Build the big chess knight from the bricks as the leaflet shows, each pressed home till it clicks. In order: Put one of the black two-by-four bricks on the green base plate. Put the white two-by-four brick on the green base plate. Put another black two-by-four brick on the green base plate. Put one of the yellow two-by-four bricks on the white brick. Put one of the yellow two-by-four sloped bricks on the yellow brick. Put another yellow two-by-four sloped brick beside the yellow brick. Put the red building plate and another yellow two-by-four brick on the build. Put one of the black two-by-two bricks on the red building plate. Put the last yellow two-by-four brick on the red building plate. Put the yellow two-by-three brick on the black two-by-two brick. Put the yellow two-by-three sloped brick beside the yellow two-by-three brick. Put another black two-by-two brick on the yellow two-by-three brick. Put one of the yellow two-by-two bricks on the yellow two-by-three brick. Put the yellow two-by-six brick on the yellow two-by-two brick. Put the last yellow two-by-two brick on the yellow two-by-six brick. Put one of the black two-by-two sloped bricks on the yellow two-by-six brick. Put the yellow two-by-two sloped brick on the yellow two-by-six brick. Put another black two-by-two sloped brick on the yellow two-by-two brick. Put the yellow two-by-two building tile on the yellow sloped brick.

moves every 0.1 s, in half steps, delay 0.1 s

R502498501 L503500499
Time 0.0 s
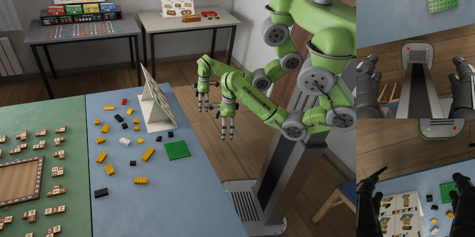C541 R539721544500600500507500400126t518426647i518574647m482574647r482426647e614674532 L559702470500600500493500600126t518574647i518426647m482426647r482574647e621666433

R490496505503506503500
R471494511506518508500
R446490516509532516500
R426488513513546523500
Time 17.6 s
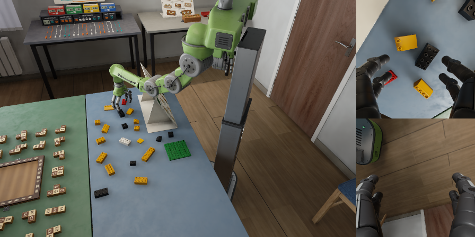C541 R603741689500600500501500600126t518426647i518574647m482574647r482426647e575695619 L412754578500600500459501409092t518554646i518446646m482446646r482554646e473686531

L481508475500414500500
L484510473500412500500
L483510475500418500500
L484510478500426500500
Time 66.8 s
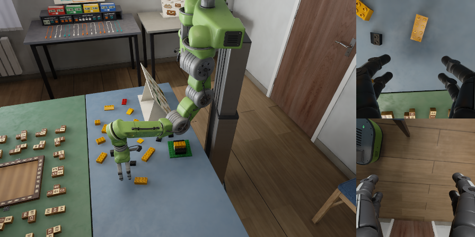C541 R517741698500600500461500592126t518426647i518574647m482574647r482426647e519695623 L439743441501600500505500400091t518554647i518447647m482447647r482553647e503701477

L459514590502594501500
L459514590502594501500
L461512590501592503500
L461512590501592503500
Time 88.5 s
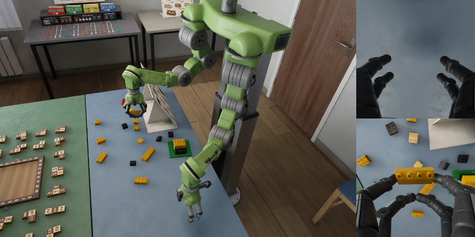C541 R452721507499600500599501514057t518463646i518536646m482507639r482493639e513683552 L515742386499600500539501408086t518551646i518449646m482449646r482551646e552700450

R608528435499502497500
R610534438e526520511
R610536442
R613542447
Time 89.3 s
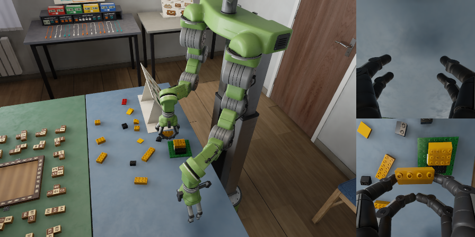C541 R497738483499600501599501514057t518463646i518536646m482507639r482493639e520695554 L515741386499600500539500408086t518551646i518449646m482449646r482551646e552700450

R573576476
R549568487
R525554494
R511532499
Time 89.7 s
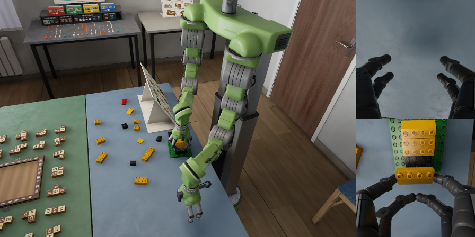C541 R509752479499600501599500514057t518463646i518536646m482507639r482493639e521701554 L515742386499600500539501408086t518551646i518449646m482449646r482551646e552700450

hold
hold
hold
hold
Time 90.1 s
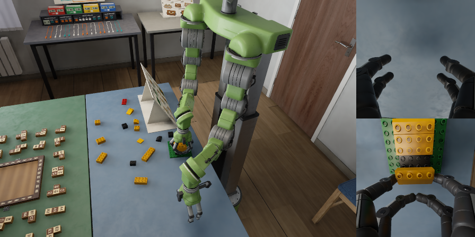C541 R510755478500600500599500514057t518463646i518536646m482507639r482493639e521702554 L515741386499600500539501408086t518551646i518449646m482449646r482551646e552700450

hold
hold
R499500504
hold
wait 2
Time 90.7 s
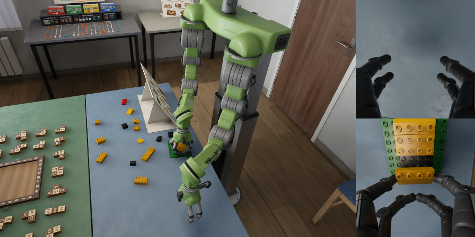C541 R510755478500600500599500514057t518463646i518536646m482507639r482493639e521702554 L515741386499600500539501408086t518551646i518449646m482449646r482551646e552700450

R500502513
R500508525
R499512527
R499514521
R500514513
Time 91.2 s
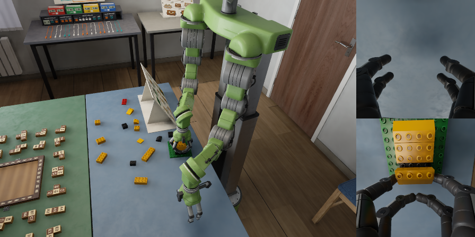C541 R510757482500600500599500514057t518463646i518536646m482507639r482493639e522702559 L515741386499600500539501408086t518551646i518449646m482449646r482551646e552700450

R500512506
R501508503
R501508503
hold
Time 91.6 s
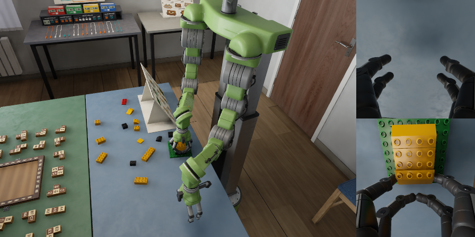C541 R509759483500600500599500514057t518463646i518536646m482507639r482493639e522703559 L515742386499600500539501408086t518551646i518449646m482449646r482551646e552700450

hold
hold
R501510504
R503520505
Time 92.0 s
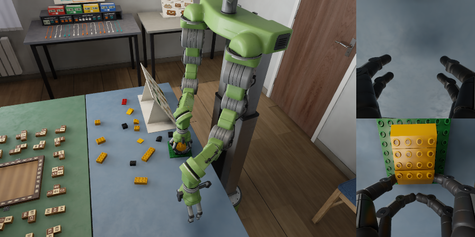C541 R509760483500600500599500514057t518463646i518536646m482507639r482493639e522703559 L515741386499600500539501408086t518551646i518449646m482449646r482551646e552700450

R502530507
R501538509
R501534509
hold
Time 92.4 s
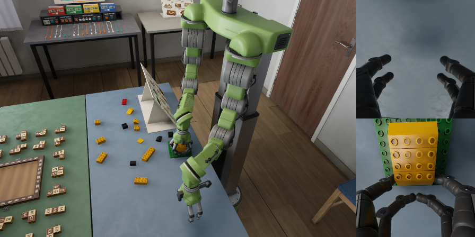C541 R510762483499600500599501514057t518462646i518535644m482507639r482493639e522704559 L515741386499600500539501408086t518551646i518449646m482449646r482551646e552700450

hold
R500506506t500520496i500474494
R499488504t500507500i500491500m500499500r500501500
R499486502t500499500i500500501m500501500r500499500
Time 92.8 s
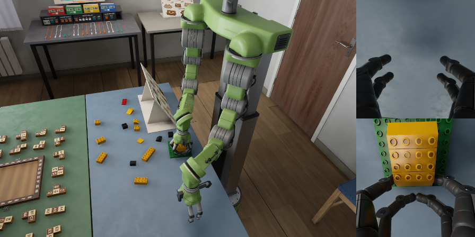C541 R510762484500600501599500513058t518461646i518535645m482507639r482493639e522703559 L515742386499600500539501408086t518551646i518449646m482449646r482551646e552701450

Ri500501500
Rt500499499i500501499m500502500r500498500
Rt500499499i500501499m500503500r500497500
Rt500495500i500505500m500509502r500491502
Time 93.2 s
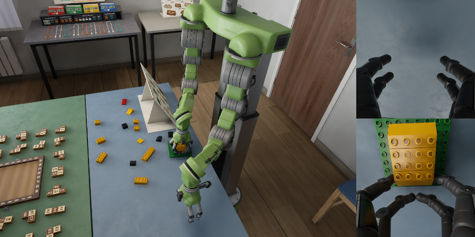C541 R510761483500600500599500514063t518459646i518537645m482509639r482491639e522703559 L515741386499600500539501408086t518551646i518449646m482449646r482551646e552700450

Rt500488501i500512501m500525506r500475506
Rt500485501i500516502m500536507r500464507
R501492503t500489500m500533505r500467505e500488500 L501490503e500490500
R501478503t500497500i500505501e500474500 L501476503e500476500
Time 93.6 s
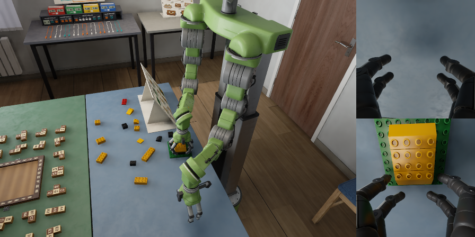C541 R509760483500600500599500514091t518445647i518552647m482540647r482460647e522703559 L515741386499600500539501408086t518551646i518449646m482449646r482551646e552700450

R501460503t500502500i500499500m500510500r500490500e500458500 L501460503e500460500
R501448503t500504500i500498500e500452500 L501448503e500452500
R501442503t500504500m500503500e500450500 L501440503e499446497
R499444502r500498500e500450500 L501442503e499448497
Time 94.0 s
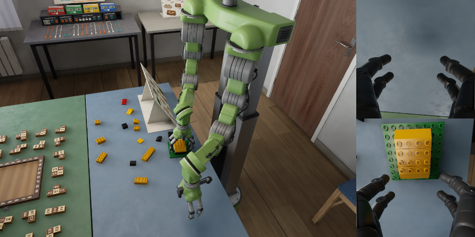C541 R510750483500600500599500514088t518447647i518551647m482550647r482450647e522693559 L515731386499600500539501408086t518551646i518449646m482449646r482551646e552690450

R499450502m500501500e500452500 L501450503e500452500
R501460503r500499500e500454500 L499458502e500456500
R501474503e500464500 L501472503e501466503
hold
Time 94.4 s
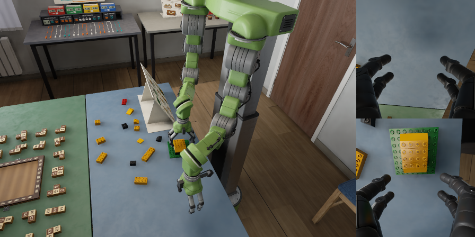C541 R509742483500600500599500514087t518449647i518551647m482551647r482449647e522684559 L515722386499600500539500408086t518551646i518449646m482449646r482551646e552681450

hold
hold
hold
hold
R494474504500502500500t500498500i500503500m500503500r500497500
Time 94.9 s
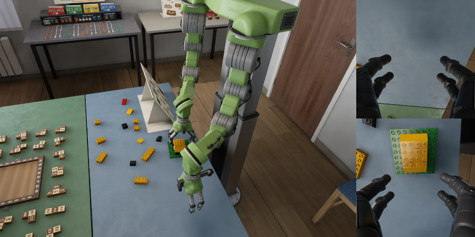C541 R509742483500600500599500514087t518449647i518551647m482551647r482449647e522684559 L515722386499600500539501408086t518551646i518449646m482449646r482551646e552681450

R480450508500506500500
R448434516500514500500t500498500 L501498503
R418434525500520500500i500501500
R396444533500526500500
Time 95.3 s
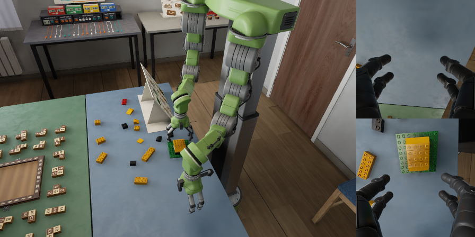C541 R502732485500600499600500507091t518447647i518554647m482553647r482447647e522680559 L515722386499600500539501408086t518551646i518449646m482449646r482551646e552681450

R387458540502530501500
R383470547502532501500
R386478550501534503500
R386484557501534503500
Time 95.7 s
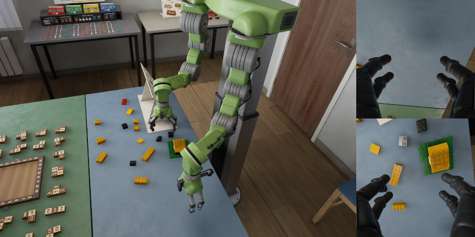C541 R479723494501600499599499486091t518447647i518554647m482553647r482447647e520677556 L515722386499600500539501408086t518551646i518449646m482449646r482551646e552681450

R389490562501536503500
R390494569501536503500
R395500574502536501500
R399502580502536501500
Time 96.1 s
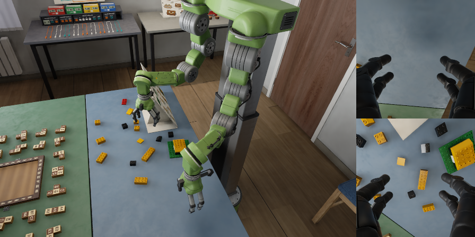C541 R456722506501600499592499462091t518447647i518554647m482553647r482447647e513677553 L515722386499600500539501408086t518551646i518449646m482449646r482551646e552681450

R404504586501538503500
R408510592501538503500
R413512595501538503500
R420516600501538503500
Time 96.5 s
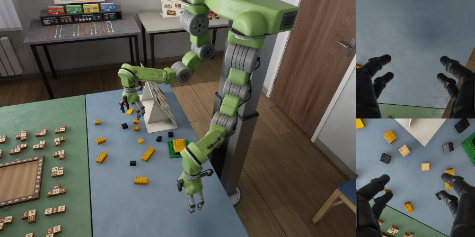C541 R437723524501600499579498439091t518447647i518554647m482553647r482446647e505677553 L515722386499600500539501408086t518551646i518449646m482449646r482551646e553681450

R427518604502538501500
R435522607502536501500
R440524611503536503500
R445526612503536503500
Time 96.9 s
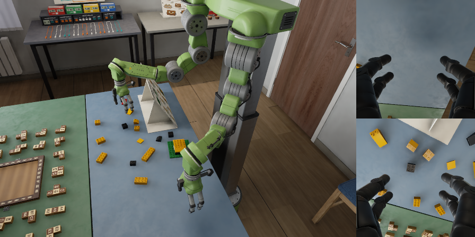C541 R422728545501600499561498420091t518447647i518554647m482553647r482446647e496677557 L515722386499600500539501408086t518551646i518449646m482449646r482551646e553681450

R451528614502536501500
R459532617502534501500
R464536619501534503500
R471542619501532503500
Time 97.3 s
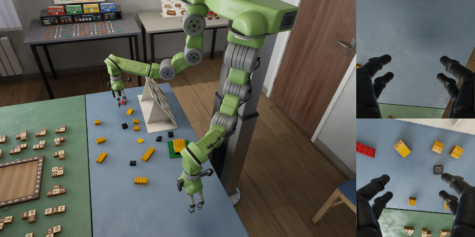C541 R412734568501600499539499408091t518447647i518554647m482553647r482446647e487677563 L515722386499600500539501408086t518551646i518449646m482449646r482551646e553681450

R475546618501532503500
R480552616502530501500
R483556613502530501500
R488564599501526503500
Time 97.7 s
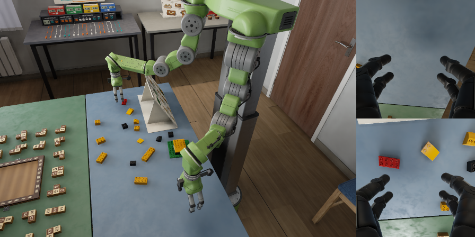C541 R407744592501600499518499402091t518447647i518554647m482553647r482446647e479676573 L515722386499600500539501408086t518551646i518449646m482449646r482551646e553681450

R494570582501520503500
R499564552501512503500
R499550527503508503500
R501528509
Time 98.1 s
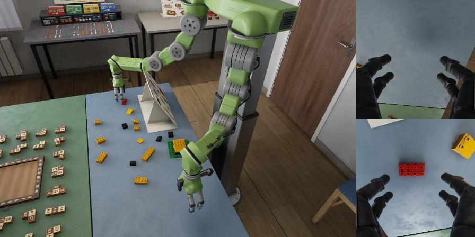C541 R405757607501600499506499400091t518447647i518554647m482553647r482446647e473673580 L515722386499600500539500408086t518551646i518449646m482449646r482551646e553681450

hold
hold
hold
hold
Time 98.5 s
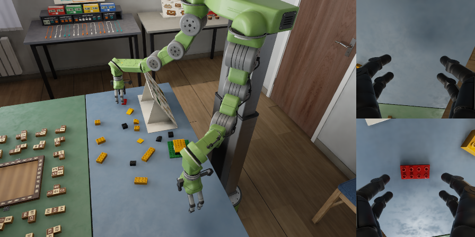C541 R405760607500600500505500400091t518447647i518554647m482553647r482446647e473674580 L515722386499600500539500408086t518551646i518449646m482449646r482551646e553681450

hold
hold
hold
R503498499
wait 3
R500516500t500506500i500495500m500495500r500505500
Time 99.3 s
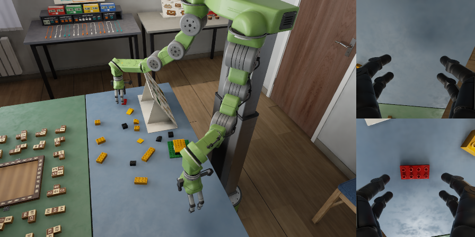C541 R405760607500600500505500400091t518447647i518554647m482553647r482446647e474674579 L515722386499600500539500408086t518551646i518449646m482449646r482551646e553681450

R500534500t500512500i500489500m500489500r500511500
R500538500t500512500i500488500m500488500r500512500
R500528500i500488500m500488500r500512500
R500514500t500504500i500495500m500495500r500505500
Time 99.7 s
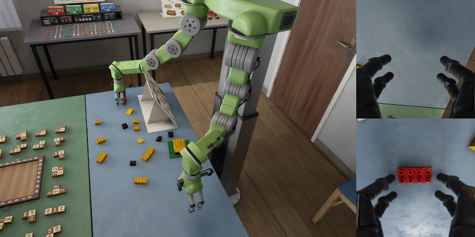C541 R405767607500600500505500400068t518459647i518542647m482542647r482458647e469671581 L515722386499600500539500408086t518551646i518449646m482449646r482551646e553681450

R503502499t500503500i500495500m500495500r500505500
Rt500503500i500496500m500496500r500504500
Ri500496500m500496500r500504500
Rt500511498i500483497m500484497r500516497
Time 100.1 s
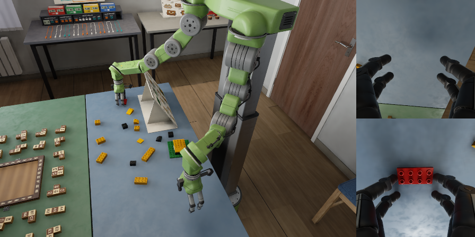C541 R405767607500600500505500400061t518461647i518538647m482537647r482463647e469671581 L515722386499600500539500408086t518551646i518449646m482449646r482551646e553681450

Rt500508499i500489498m500489498r500511498
R503498499m500492499r500508499
R499498489i500491499
R497496478t500506499
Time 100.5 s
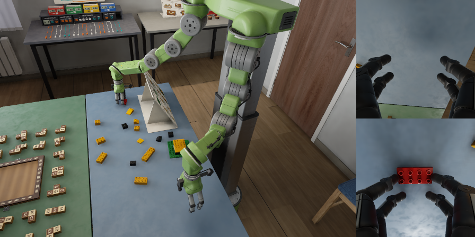C541 R405767607500600500505500400055t518463646i518535646m482526645r482474645e470671581 L515722386499600500539500408086t518551646i518449646m482449646r482551646e553681450

R491494459t500507499
R486492442t500508499i500490499m500497500r500503500
R479490419t500507499i500492499m500496499r500504499
R472488406t500507499i500491498m500495499r500505499
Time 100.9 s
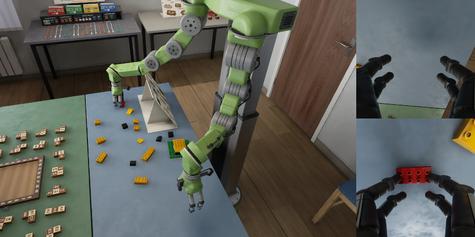C541 R401766595500600500505500400040t518470645i518527645m482524645r482475645e469673575 L515722386499600500539500408086t518551646i518449646m482449646r482551646e553681450

R476490408t500507500i500491499m500493499r500507499
R480494422t500508499i500491498m500493499r500507499
R487500445t500509499i500489498m500493499r500507499
R491506465t500509498i500488497m500494499r500506499
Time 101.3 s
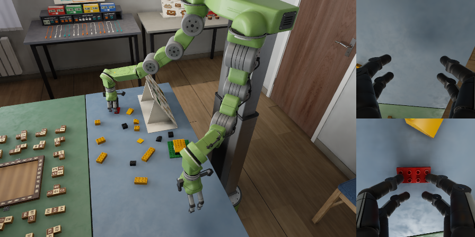C541 R396765579500600501505501400037t518472646i518525646m482517644r482483644e467672568 L515722386499600500539500408086t518551646i518449646m482449646r482551646e553681450

R498512482t500510497i500486496m500495498r500505498
R500512494t500511497i500485495m500495498r500505498
R504512499t500512497i500484495m500495498r500505498
Rt500513496i500482494
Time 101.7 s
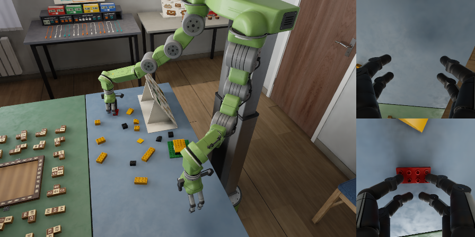C541 R395766577500600501505501400037t519472646i518525646m482511642r482489642e464670567 L515722386499600500539501408086t518551646i518449646m482449646r482551646e553681450

Rt500514496i500481494m500496499r500504499
Rt500515495i500480493m500496498r500504498
hold
Rt500508498i500489497m500507502r500493502
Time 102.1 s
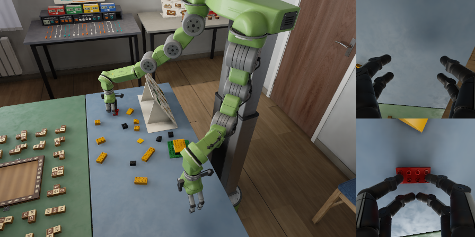C541 R395766577500600501505501400037t519472646i518525645m482507640r482493640e464670567 L515722386499600500539501408086t518551646i518449646m482449646r482551646e552681450

Rt500493501i500508501m500525506r500475506
R504508499t500483501i500521501m500537506r500463506
Rt500481501i500524501m500532504r500468504
R506506502t500479501i500522501m500520501
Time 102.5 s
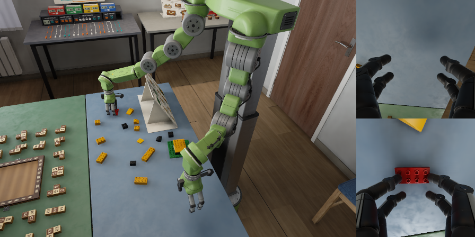C541 R395767576500600501505501400064t519460647i518539647m482538647r482462647e464670567 L515722386499600500539501408086t518551646i518449646m482449646r482551646e552681450

Rt500487500i500508500
Rt500496500
Rt500503500
Rt500505500i500499500
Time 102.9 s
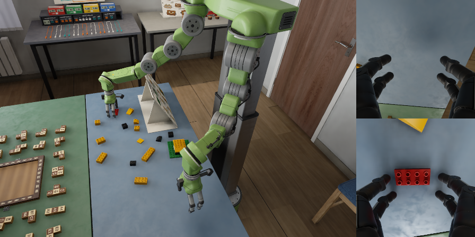C541 R396767576500600500505500400083t519449647i518548647m482546647r482454647e465671567 L515722386499600500539500408086t518551646i518449646m482449646r482551646e553681450

Ri500499500
hold
R502496501
hold
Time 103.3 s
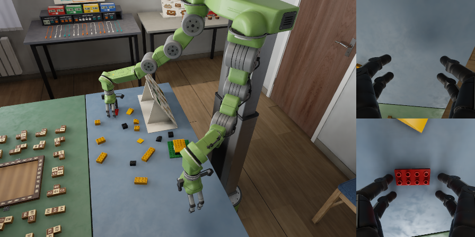C541 R396767576500600500505500400079t519453647i518547647m482546647r482454647e465671567 L515722386499600500539500408086t518551646i518449646m482449646r482551646e553681450

hold
hold
R502486501
R502472501
R503446499
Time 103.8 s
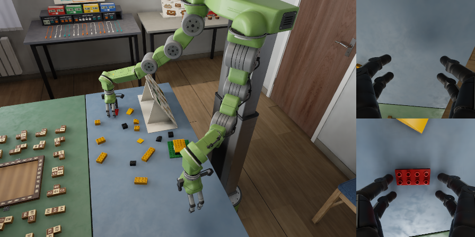C541 R396765577500600500505500400079t519453647i518547647m482546647r482454647e467672567 L515722386499600500539500408086t518551646i518449646m482449646r482551646e553681450

R504430499
R504448499
hold
R502498501
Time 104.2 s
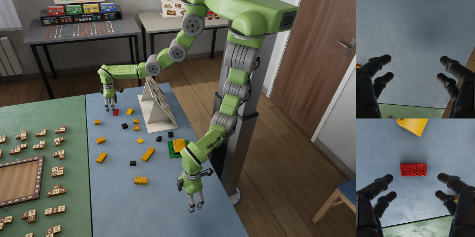C541 R396755576499600500505500400079t519453647i518547647m482546647r482454647e471674567 L515722386499600500539500408086t518551646i518449646m482449646r482551646e553681450

hold
hold
hold
hold
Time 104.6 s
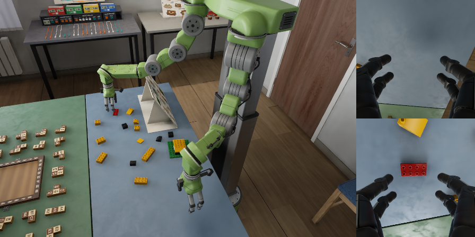C541 R396755577500600500505500400079t519453647i518547647m482546647r482454647e470674567 L515722386499600500539500408086t518551646i518449646m482449646r482551646e553681450

hold
R502500501
hold
hold
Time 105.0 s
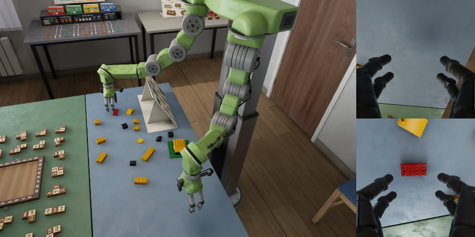C541 R396755577500600500505500400079t519453647i518547647m482546647r482454647e470673567 L515722386499600500539500408086t518551646i518449646m482449646r482551646e553681450

hold
B503503502
B510512508
B521524515
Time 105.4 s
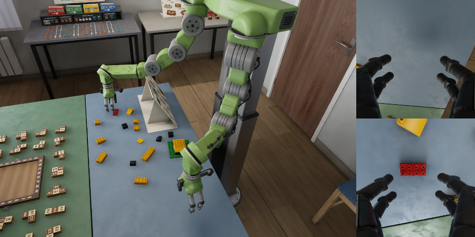C541 R395755574500600499506499400079t519453647i518547647m482546647r482454647e469673564 L516722385499600500539500408086t518551646i518449646m482449646r482551646e552681448

B530534522
R499496485 B535540526
B536542527
B533539524
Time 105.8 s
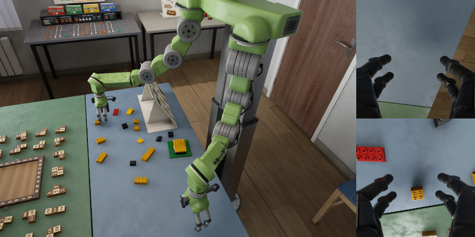C541 R386755541500600500513500401079t519453647i518547647m482546647r482454647e462673537 L520723360499600501546501411086t518551646i518449646m482449646r482551646e552681427

B526530519
B515517512
hold
hold
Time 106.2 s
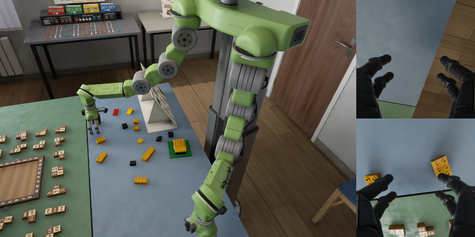C541 R383755522500600501516501401079t519453647i518547647m482546647r482454647e458674523 L523723347499600501549501413086t518551646i518449646m482449646r482551646e554681417

hold
hold
R499498489500498500500
hold
